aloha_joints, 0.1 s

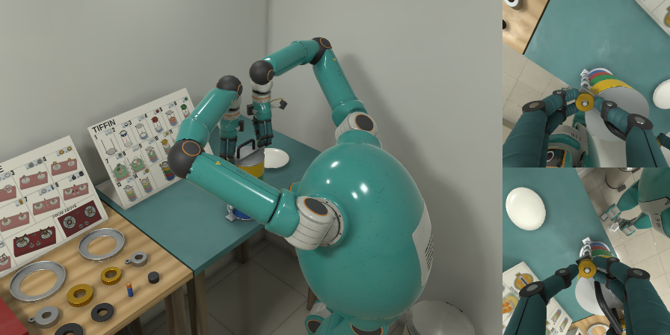R joints 135 74 -81 123 124 -92 -56, 345 -149 1106, 0 -1 -100, -70 71 -1, 19, tips 0 -19 145, 12 17 146, -12 17 146. L joints 127 41 -69 99 -66 98 13, 390 -16 1104, 1 0 -100, 23 -97 1, 19, tips 0 18 145, 12 -18 146, -12 -17 146. Torso joints 439. Base. Camera -191 1120 1945, 34 -75 -57, -91 -41 0
[2.217, 0.720, -1.203, 1.730, -1.155, 1.706, 0.219, 0.15, 0.000, 0.018, 0.145, 0.012, -0.018, 0.146, -0.012, -0.017, 0.146, 2.353, 1.289, -1.413, 2.146, 2.173, -1.607, -0.985, 0.15, 0.000, -0.019, 0.145, 0.012, 0.017, 0.146, -0.012, 0.017, 0.146, 0.439, 0.000, 0.000, 0.000]

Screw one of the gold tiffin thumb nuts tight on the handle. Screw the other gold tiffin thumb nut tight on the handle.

[2.220, 0.720, -1.207, 1.726, -1.154, 1.704, 0.241, 0.17, 0.000, 0.020, 0.145, 0.012, -0.020, 0.146, -0.012, -0.019, 0.146, 2.348, 1.289, -1.407, 2.147, 2.171, -1.609, -1.010, 0.17, 0.000, -0.021, 0.145, 0.012, 0.019, 0.146, -0.012, 0.019, 0.146, 0.439, 0.000, 0.000, 0.000]
